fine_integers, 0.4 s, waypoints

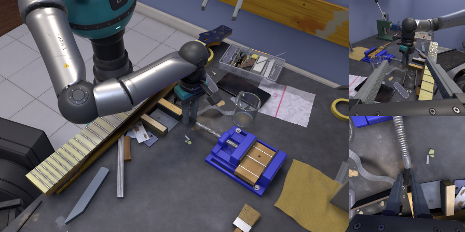R 368 -67 17, 0 0 -100, -34 -94 0, 16. L 299 173 215, 29 -94 -17, -93 -31 18, 80. Camera 664 -551 719, -37 51 -77, 81 58 0
36847,-6664,1711,-30949,5359,3,1614,29938,17311,21454,16312,-9951,11983,8000

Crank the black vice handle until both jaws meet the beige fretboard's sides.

36834,-6626,1717,-30950,5333,5,876,29938,17309,21452,16312,-9951,11982,8000
